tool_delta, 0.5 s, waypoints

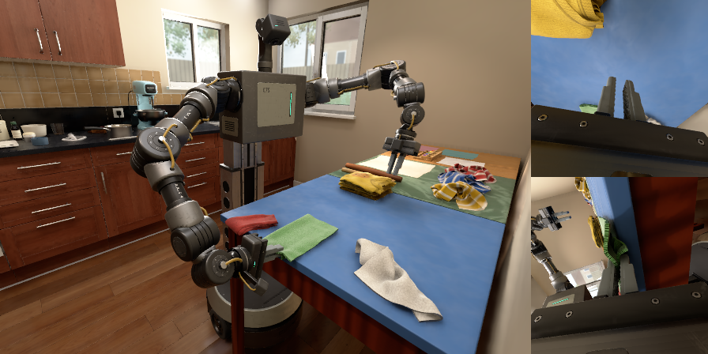R 42 418 582, 72 23 65, -17 97 -15, 5. L 480 275 882, -25 95 -18, 59 0 -81, 13. Base. Camera 1266, 1 33 94, 100 -2 0

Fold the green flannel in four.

R501472499477497499495 L500500500 B500500500
